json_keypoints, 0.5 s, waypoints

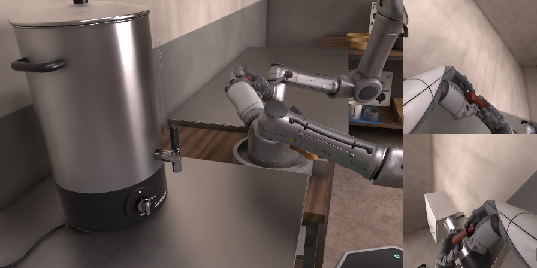R 556 -169 1063, 30 94 16, 76 -34 55, 19, tips 16 32 134, 26 68 135, 6 66 135, -11 47 60. L 571 -113 1071, -24 -97 -9, -60 22 -76, 22, tips 15 -30 134, 25 -69 135, 7 -68 135, -11 -44 71. Base. Camera 787 820 1366, -8 -90 -42, -99 11 -5
{"right": {"points": [520.0, -281.9, 1044.1, 541.4, -162.5, 1052.5, 571.0, -175.6, 1073.9], "thumb": [15.6, 32.2, 133.9], "index": [25.7, 68.0, 135.4], "middle": [6.5, 66.4, 135.0], "ring": [-10.9, 46.8, 60.1]}, "left": {"points": [600.0, 3.5, 1082.8, 558.6, -107.8, 1055.3, 584.2, -117.3, 1087.7], "thumb": [15.2, -30.1, 133.8], "index": [25.3, -69.0, 135.2], "middle": [6.8, -68.2, 134.9], "ring": [-10.7, -43.9, 70.7]}, "base": [0.0, 0.0, 0.000]}

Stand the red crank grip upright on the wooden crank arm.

{"right": {"points": [519.8, -283.5, 1043.7, 540.4, -163.7, 1051.5, 571.6, -177.5, 1074.0], "thumb": [15.6, 31.2, 133.8], "index": [25.8, 69.1, 135.5], "middle": [6.5, 67.6, 135.1], "ring": [-10.9, 46.2, 60.2]}, "left": {"points": [600.1, 3.6, 1082.9, 563.8, -109.6, 1061.7, 579.4, -115.3, 1081.5], "thumb": [16.4, -49.3, 128.8], "index": [24.4, -58.8, 133.1], "middle": [6.6, -59.9, 130.9], "ring": [-10.7, -44.0, 64.2]}}
